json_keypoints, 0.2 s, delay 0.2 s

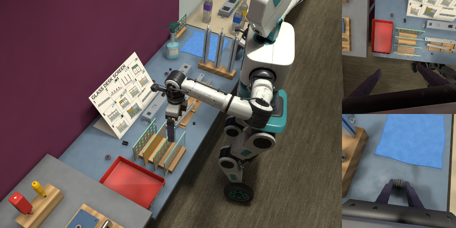R 192 -511 744, 34 -6 -94, -18 -98 0, 42. L 373 473 1107, 0 0 -100, 0 -100 0, 128. Base. Camera 192 1218 2108, 16 -62 -77, -97 -25 -1
{"right": {"points": [150.9, -504.0, 856.1, 197.3, -480.4, 743.6, 186.4, -541.9, 743.6]}, "left": {"points": [373.0, 473.5, 1226.7, 373.1, 399.5, 1106.7, 373.0, 547.5, 1106.7]}, "base": [0.0, 0.0, 0.000]}

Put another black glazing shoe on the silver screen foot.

{"right": {"points": [150.6, -504.1, 855.3, 193.5, -500.3, 742.7, 189.5, -522.4, 742.7]}, "left": {"points": [373.2, 473.7, 1226.6, 373.3, 399.7, 1106.6, 373.2, 547.7, 1106.6]}, "base": [-0.1, 0.0, 0.000]}
